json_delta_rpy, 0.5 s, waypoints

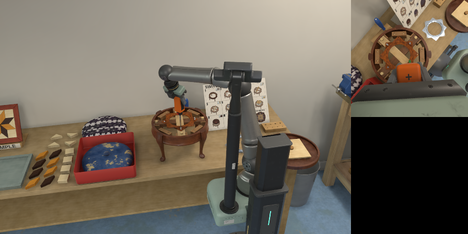R 400 289 368, 29 -32 -90, -74 -67 0, 42. Base. Camera -1094 515 1224, 84 -11 -53, -16 -99 -5

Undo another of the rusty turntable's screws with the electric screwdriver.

{"arm": {"position": {"x": 1.3, "y": 0.7, "z": -6.4}, "rotation": {"roll": 0.4, "pitch": 0.5, "yaw": 0.1}, "grip": 0.29}, "base": {"forward": 0.0, "left": 0.3, "turn_left": 0.0}}
